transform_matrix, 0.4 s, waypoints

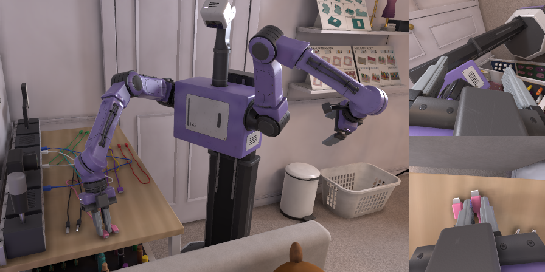R 623 -11 20, 9 32 -94, 96 -28 0, 16. L 34 438 304, -48 -57 -67, 69 24 -69, 94. Base. Camera 1177 722 675, -77 -53 -36, -59 81 5
right matrix: 0.266 0.960 0.090 0.623 0.906 -0.281 0.317 -0.011 0.330 -0.003 -0.944 0.020; gripper: 0.016
left matrix: -0.550 0.687 -0.475 0.034 0.789 0.241 -0.565 0.438 -0.274 -0.686 -0.674 0.304; gripper: 0.094
base: 0.000 0.000 0.000

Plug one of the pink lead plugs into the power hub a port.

right matrix: 0.266 0.959 0.092 0.620 0.908 -0.282 0.309 -0.024 0.323 0.001 -0.946 0.077; gripper: 0.000
left matrix: -0.543 0.689 -0.479 0.034 0.793 0.234 -0.562 0.438 -0.275 -0.685 -0.674 0.304
base: 0.000 0.000 0.001
